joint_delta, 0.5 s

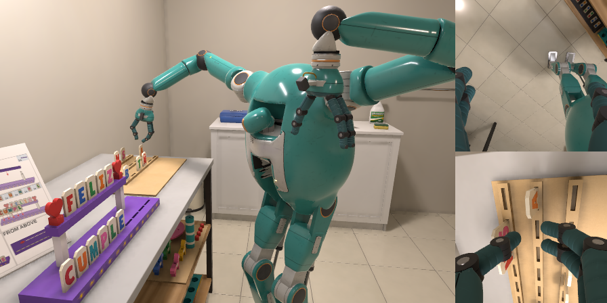R joints 54 113 -77 93 104 -49 -144, 335 -665 123, 18 -16 -97, -72 65 -25, 22, tips 0 -20 146, 12 19 147, -12 19 146. L joints 112 111 -78 131 -61 98 -45, 272 354 325, 0 0 -100, 0 -100 0, 126, tips 0 75 145, 12 -74 147, -12 -74 147. Torso joints 482. Base. Camera 850 825 488, -55 -79 -27, -82 57 0

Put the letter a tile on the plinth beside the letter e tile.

R463464466438539560439501t500500500i500500500m500500500 B500500500
